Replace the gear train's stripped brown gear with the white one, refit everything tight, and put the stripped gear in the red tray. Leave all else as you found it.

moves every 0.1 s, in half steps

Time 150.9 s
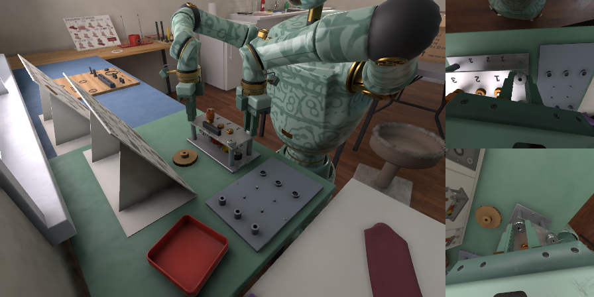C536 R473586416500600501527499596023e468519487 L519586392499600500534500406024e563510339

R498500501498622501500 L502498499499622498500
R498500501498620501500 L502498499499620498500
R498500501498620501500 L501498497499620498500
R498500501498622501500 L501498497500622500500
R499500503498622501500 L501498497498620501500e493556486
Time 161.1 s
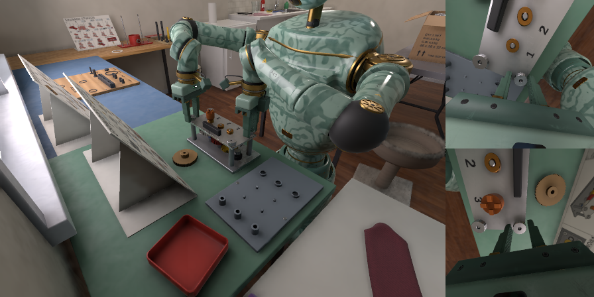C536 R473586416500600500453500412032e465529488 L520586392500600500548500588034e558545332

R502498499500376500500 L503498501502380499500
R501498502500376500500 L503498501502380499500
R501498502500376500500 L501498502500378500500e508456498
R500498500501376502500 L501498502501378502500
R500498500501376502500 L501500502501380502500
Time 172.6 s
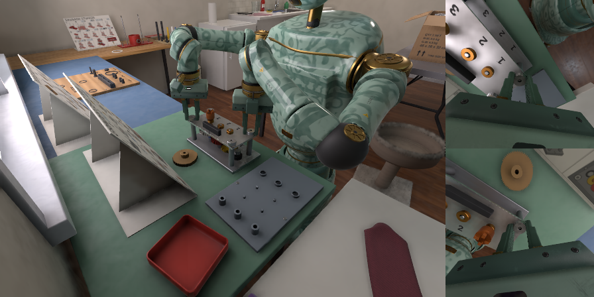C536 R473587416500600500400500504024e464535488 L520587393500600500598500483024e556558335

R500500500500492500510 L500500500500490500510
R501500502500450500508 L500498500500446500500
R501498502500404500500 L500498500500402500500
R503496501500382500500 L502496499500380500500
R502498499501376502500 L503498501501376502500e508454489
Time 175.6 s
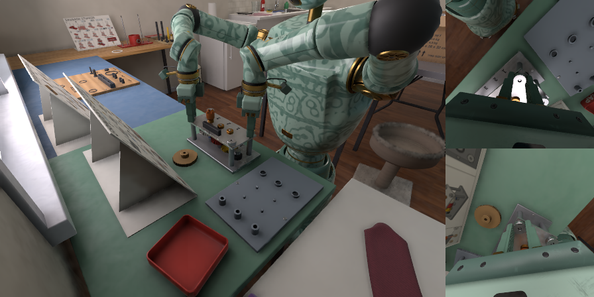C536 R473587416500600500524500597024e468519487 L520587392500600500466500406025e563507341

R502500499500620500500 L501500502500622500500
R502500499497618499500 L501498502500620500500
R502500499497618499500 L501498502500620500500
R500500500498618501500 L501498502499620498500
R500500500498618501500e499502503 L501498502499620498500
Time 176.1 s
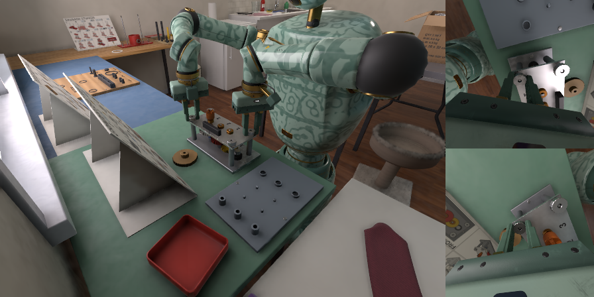C536 R473587416500600500593500536024e467522488 L520587392500600500403500474025e562520335

R500500500498618501500 L501498502500620500500
R500500500498618501500 L501498502502622499500
R500500500498618501500 L501498502500620500500
R500500500498620501500 L501498502500620500500
R500500500500618500500 L501498502500620500500
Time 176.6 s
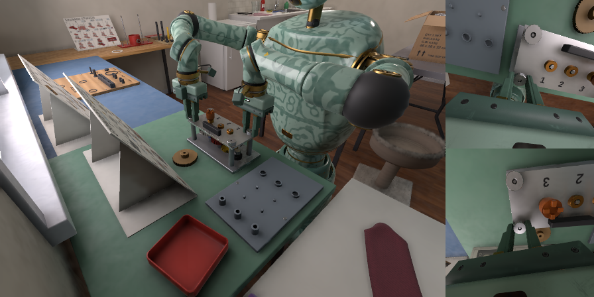C536 R473587416500600500568500427023e467524488 L520587392500600500440500580025e560532332

R500500500500616500500 L501498502500618500500e492554497
R500500500498618501500 L501498502500618500500
R500500500498620501500 L501498502500618500500
R500500500498618501500 L501498502498618501500
R500500500497618499500 L501498502498618501500
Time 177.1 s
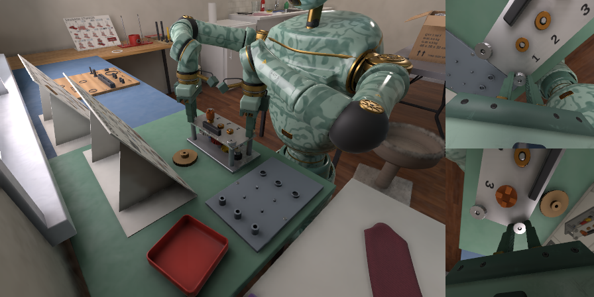C536 R473587416500600501469501405023e466528488 L520587393500600500542500591025e558545332

R500500500497618499500 L500498500498616501500e491550509
R500500500498618501500 L500498500498618501500e495538507
R500500500498618501500 L500498500498618501500
R500500500498612501500 L500498500498614501500
R500500500498572501500 L500498500500574500500
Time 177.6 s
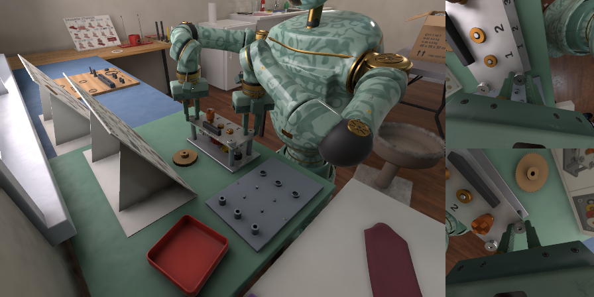C536 R473587416500600501403500475023e465533488 L520587393500600500599500512024e556555335

hold
hold
hold
R500500500500504500500 L500500500498522501500
L500500500498542501500
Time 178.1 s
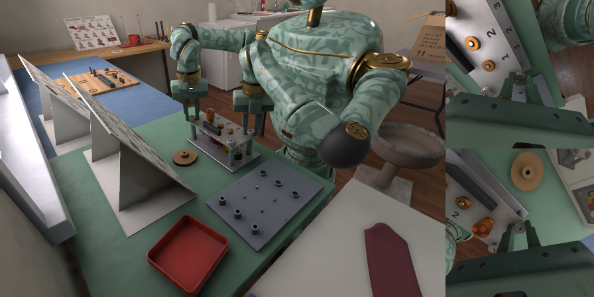C536 R473587416500600501402500480023e465534488 L520587393500600500600500503023e556557335

L500500500498554501500
L500500500500552500500
L500500500500536500500
hold
hold
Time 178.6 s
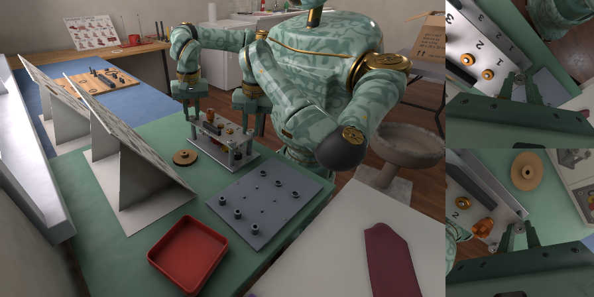C536 R473587416500600501402500480023e465534488 L520587392500600500596500472024e556559336

R500500500498502501516 L498500501500504500515
hold
R501500502500502500500
L503498501
R502494499 L503496501
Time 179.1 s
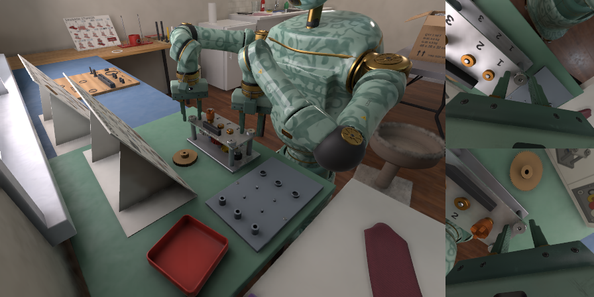C536 R473587416500600500402500481039e465534488 L520587393500600500595500470039e555560336

R502482499 L503480501
R501466502 L500462500500498500500
R498450510500496500500 L496448500500490500500
R494442519500488500540 L485444501500476500500
R484448544500470500540 L460460500500440500500
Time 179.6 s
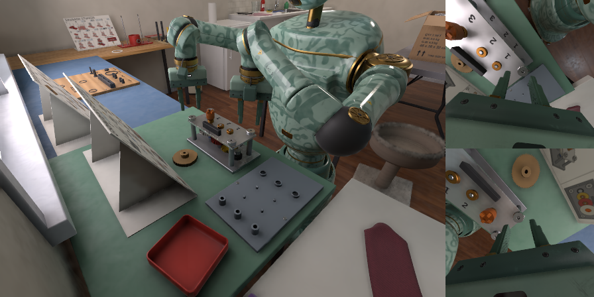C536 R472576418500600500403500475057e465528490 L518576392500600500599500483039e554549336

R474458569500454500539 L435480499500406500500e479460517
R469466587500444500500 L421494499500386500500e476468523
R467472590500440500500 L420500500500382500500e477468525
R466472593503438501500 L419500498501378502500e475464530
R467472590503440501500 L419500498499378503500e473464536
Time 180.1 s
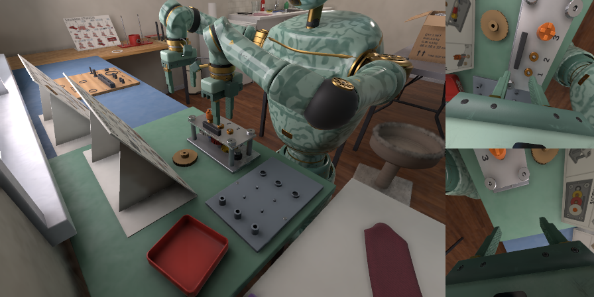C536 R464569438500600499425499434080e468523511 L499575392501600500573499568039e548539342

R469474582502446499500 L418500496499380503500
R472478574502452499500 L418502496499380503500
R478482560503460501500 L419512498499382503500
R483484546501468502500 L420526497499384503500
R489490532501478502500 L432548498499402503500
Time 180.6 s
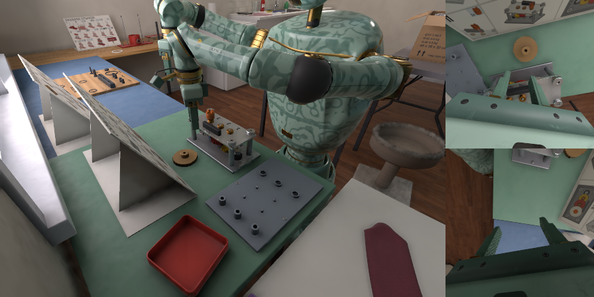C536 R457563456500600500457500410080e473521526 L478578391501600500475500597039e539531355

R494494519502488499500 L446564500501422502500
R497496508502494499500 L462568501501446502500
L475558499499464503500
L487542500499480503500
L494526501499488503500
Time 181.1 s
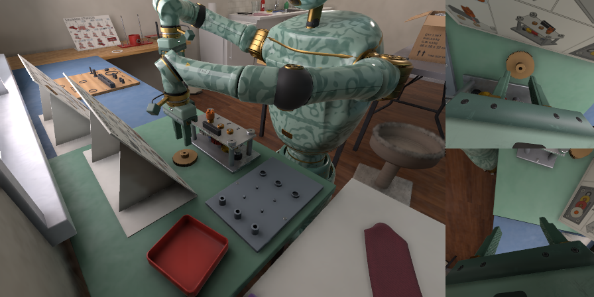C536 R456563458500600500463500407080e474521528 L468593390500600500434500575039e535538362

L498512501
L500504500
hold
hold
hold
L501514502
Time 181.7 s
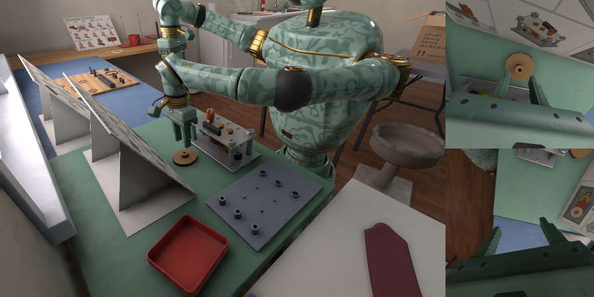C536 R456563458500600500463500407080e474521528 L468594390499600500432500574039e534539362

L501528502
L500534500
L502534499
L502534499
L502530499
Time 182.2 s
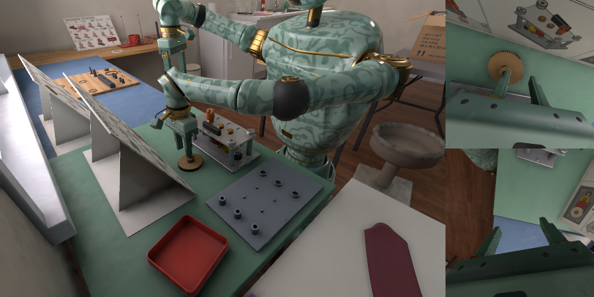C536 R456563458500600500463500407080e474521528 L468603390500600500432500574039e534545362

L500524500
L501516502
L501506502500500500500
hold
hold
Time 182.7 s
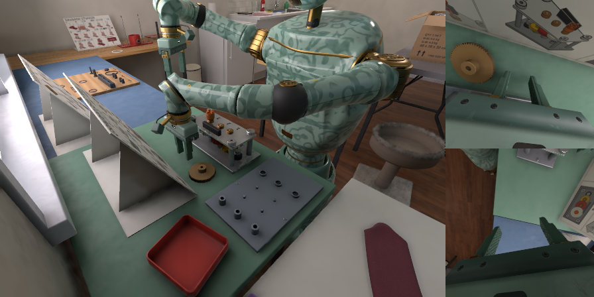C536 R456563458500600500463500407080e474521528 L468606390500600500432500574039e534547362

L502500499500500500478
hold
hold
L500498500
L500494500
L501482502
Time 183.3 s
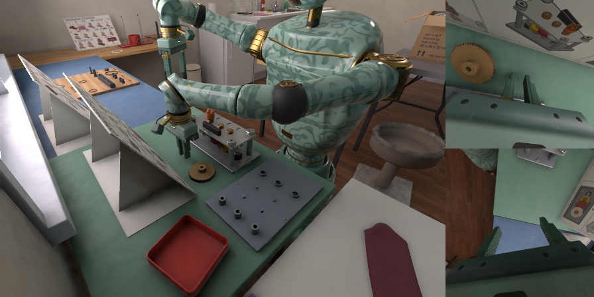C536 R456563458500600500463500407080e474521528 L468606390500600500432500574017e534547362

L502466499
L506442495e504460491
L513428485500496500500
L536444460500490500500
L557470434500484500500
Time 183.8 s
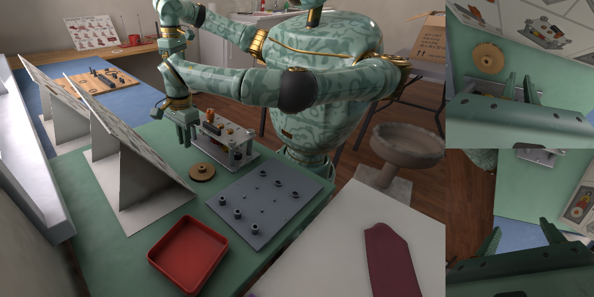C536 R456563459500600500463500407080e474521528 L471593386499600500430500571017e537538357

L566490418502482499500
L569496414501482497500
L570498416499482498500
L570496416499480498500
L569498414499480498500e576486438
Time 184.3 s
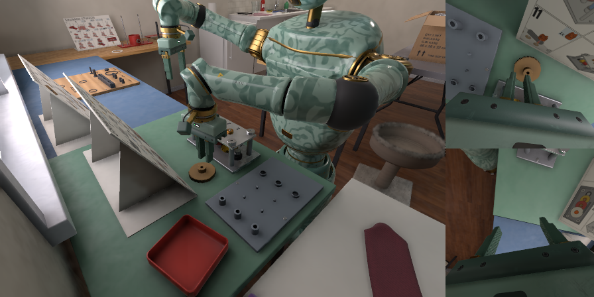C536 R456563458500600500463500407080e474521528 L488591365499600500419500559017e555536335

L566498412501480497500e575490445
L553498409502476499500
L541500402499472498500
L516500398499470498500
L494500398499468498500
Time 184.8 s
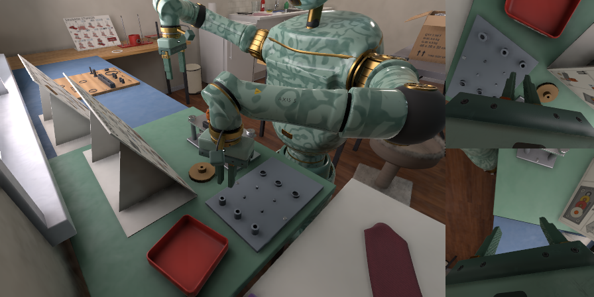C536 R456563458500600500463500407080e474521528 L500591344500600500409500542017e571535325

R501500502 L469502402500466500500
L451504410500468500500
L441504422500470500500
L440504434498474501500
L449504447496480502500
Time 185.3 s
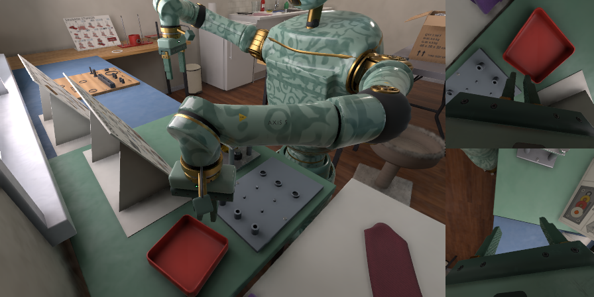C536 R456563458500600500463500407080e474521528 L490592320501600502401500514017e560538331

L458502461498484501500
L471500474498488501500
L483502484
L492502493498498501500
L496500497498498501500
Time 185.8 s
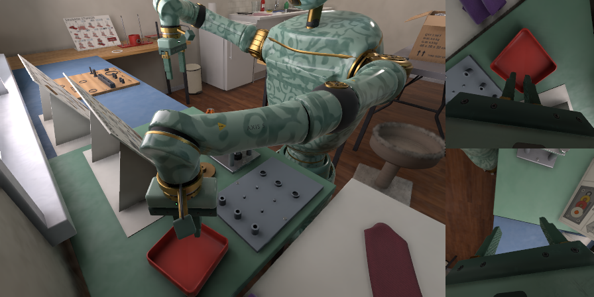C536 R456563458500600500463500407080e474521528 L482593311500600501400500503017e548540342

hold
hold
hold
L511498513500506500522
L522496527500512500500
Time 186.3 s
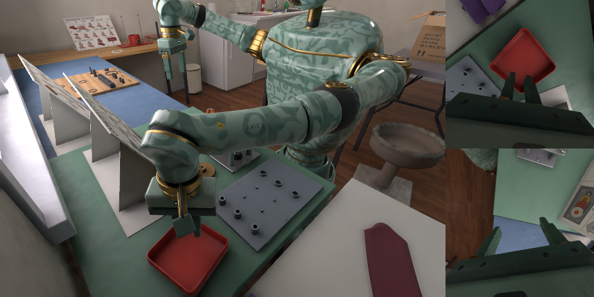C536 R456563458500600500463500407080e474521528 L482592311500600500400500503020e549540340

L540496545500518500500e568484439
L553496563500524500500
L560496580500530500500
L554498587502534499500
L542498593502536499500
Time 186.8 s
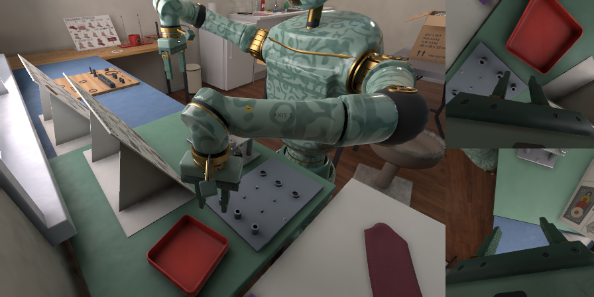C536 R456563458500600500463500407080e474521528 L495592329500600499404500526039e567537327

L529500599502536499500
L509502603502538499500
L491504603502538499500
L473506598502534499500
L460504591502532499500e438500542
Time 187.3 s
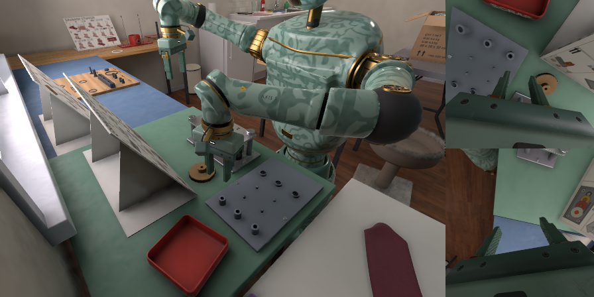C536 R456563458500600500463500407080e474521528 L495593354500600500417500556039e563537329

L455504580502528499500e438502546
L455504571500524500500e444504548
L463504556500520500500e456506542
L473504545501516502500
L481502529501510502500
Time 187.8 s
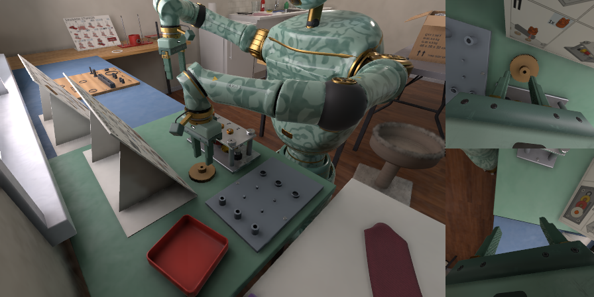C536 R456563459500600500463500407080e474521528 L484594371501600500431500572039e549538340

L488500517
L495500507500502500500
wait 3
L501498502
hold
hold
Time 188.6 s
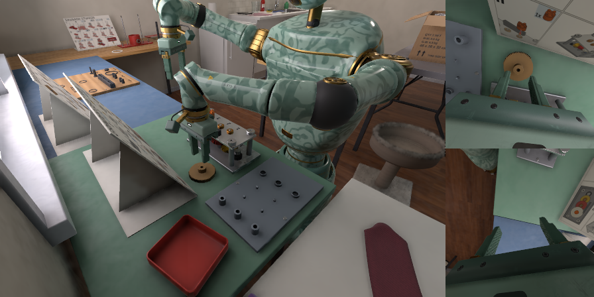C536 R456563458500600500463500407080e474521528 L482595373500600500433500574039e547539342

hold
L504510498
L504524498
L503534496
L504532498
L504530498
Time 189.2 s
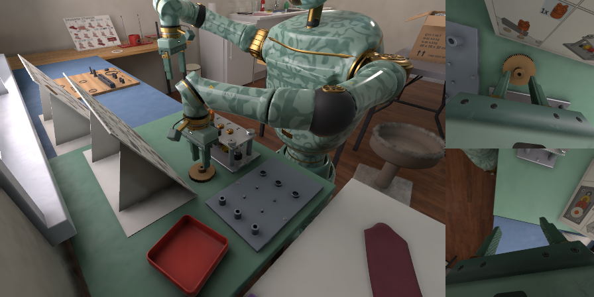C536 R456563458500600500463500407080e474521528 L483601373501600500433500574039e548543342

L503528501
L500522500
L500514500
L502506499
hold
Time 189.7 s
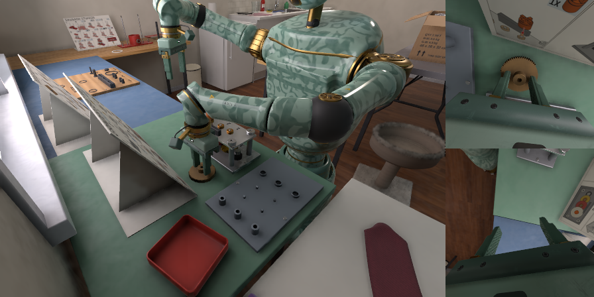C536 R456563458500600500463500407080e474521528 L483606373500600500433500574039e548546342

hold
L501498502501500502478
hold
L501498502500500500500
hold
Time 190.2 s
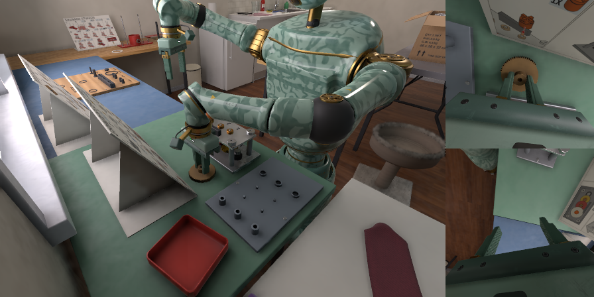C536 R456563458500600500463500407080e474521528 L483606373500600500433500574025e548546341

L500496500
L502486499
L502474499500500500490
L501460502
L501450502
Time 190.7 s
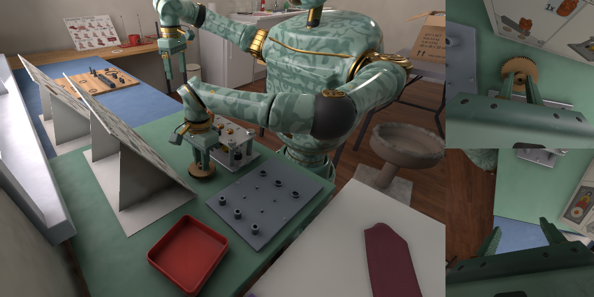C536 R456563458500600500463500407080e474521528 L483601373500600500433500574025e548543341

L501450502
L502458499
L502470499
L502482499
hold
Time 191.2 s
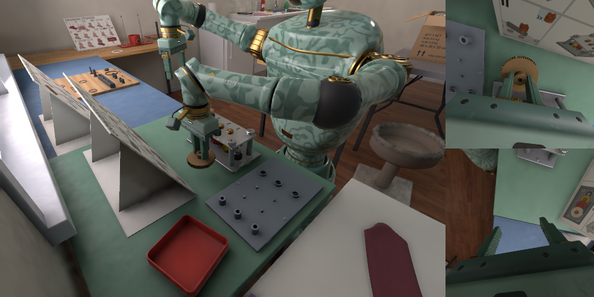C536 R456563458500600500463500407080e474521528 L483592373500600500433500574025e548538342

hold
L501498502
hold
L502498499
L512498488500496500500
L523498471500490500500
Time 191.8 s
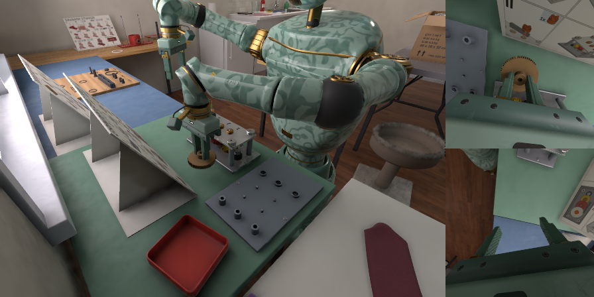C536 R456563459500600500463500407080e474521528 L484592371500600500431500572025e549538341

L540496451500482500500
L552496434500478500500
L557494422500474500500
L558496415500470500500e572486451
L549496409499466498500e563492460
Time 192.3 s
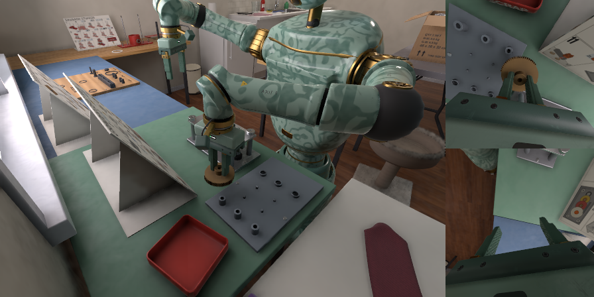C536 R456563458500600500463500407080e474521528 L497591355499600500418499557025e564536329

L534498403499464498500e552496470
L508500400500464500500
L486500400500462500500
L465504406500464500500
L448506414498466501500
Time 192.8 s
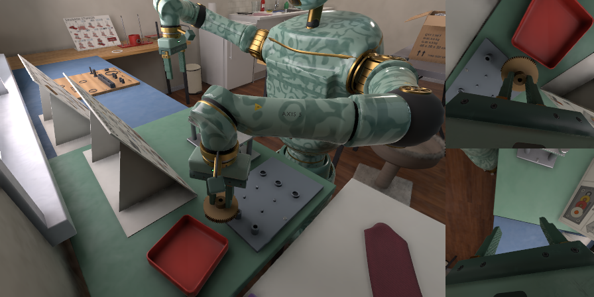C536 R456563458500600500463500407080e474521528 L496592327500600501403500525025e569537325

L440506425498470501500
L443504435498474501500
L451504451498480501500
L462504463498486501500
L474502475498490501500
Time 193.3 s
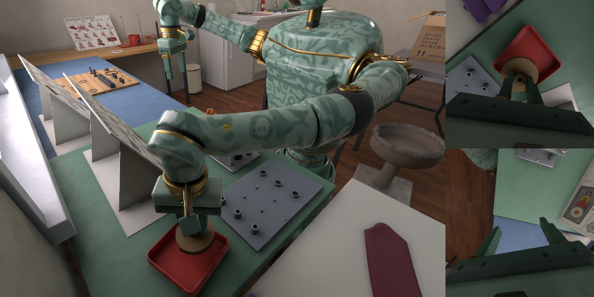C536 R456563458500600500463500407080e474521528 L484593312500600501400500505025e552540337

L484500486498494501500
hold
L497500499
L500500500498500501500
hold
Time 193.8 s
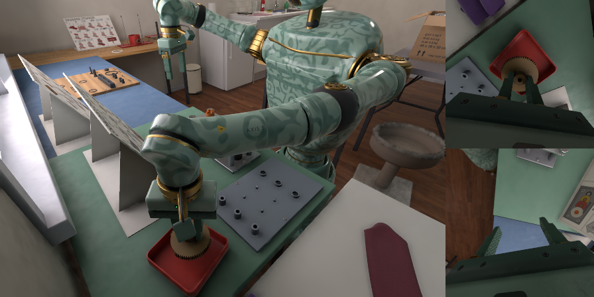C536 R456563458500600500463500407080e474521528 L482594310500600500400500503025e548541341

hold
hold
L501510502
L501526502
L500536500
L500538500
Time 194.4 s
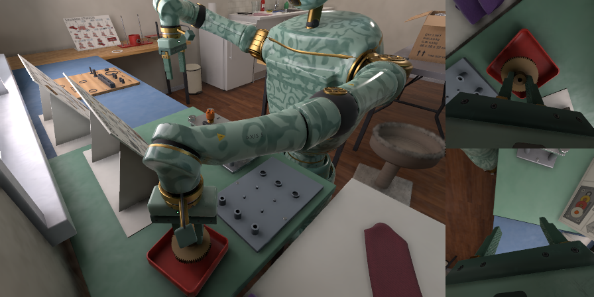C536 R456563458500600500463500407080e474521528 L482597311500600500400500503025e548543341

L500532500
L500524500
L502516499500500500500
L501510502
L501506502
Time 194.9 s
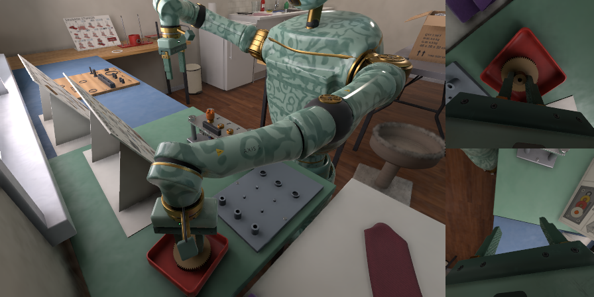C536 R456563458500600500463500407080e474521528 L482605310500600500400500503025e548547342

hold
hold
L502502499500500500514
hold
hold
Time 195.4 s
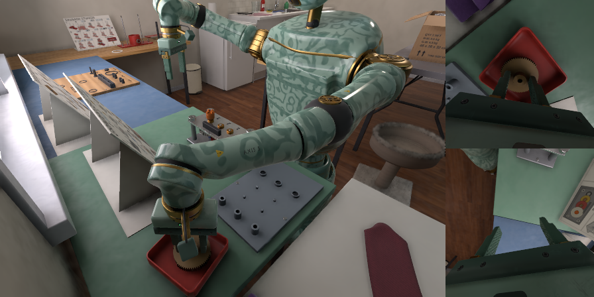C536 R456563458500600500463500407080e474521528 L482605310500600500400500503039e548547341

hold
L501494502
L501482502
L501464502
L502440499
L505422502
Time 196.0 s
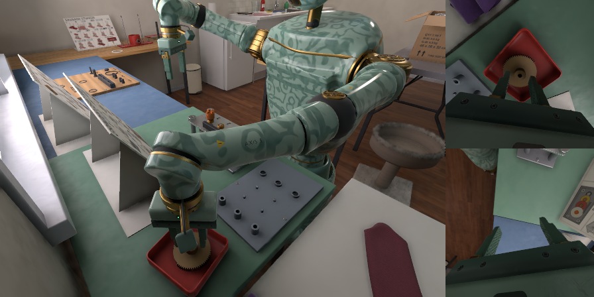C536 R456563458500600500463500407080e474521528 L482598310500600500400500503039e548544341

L518412509e524448477
L535412521500500500540e551444455
L558424531500500500540e577446439
L574438541502500499523
L584448548
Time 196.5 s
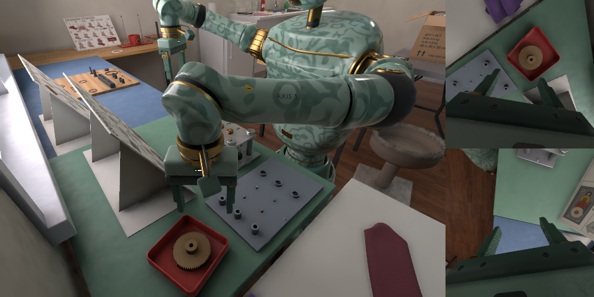C536 R456563458500600500463500407080e474521528 L490580315499600499400499503079e564531330

L582450549
L577454547
L569460540501500497500
L558466531
L546472526
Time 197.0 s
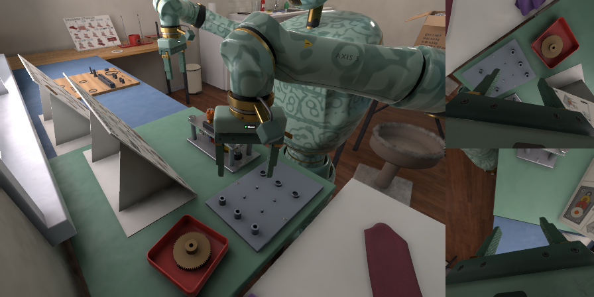C536 R456563458500600500463500407080e474521528 L509568327499600499400499503080e582523323

L531482518
L519490511
L510496506
hold
hold
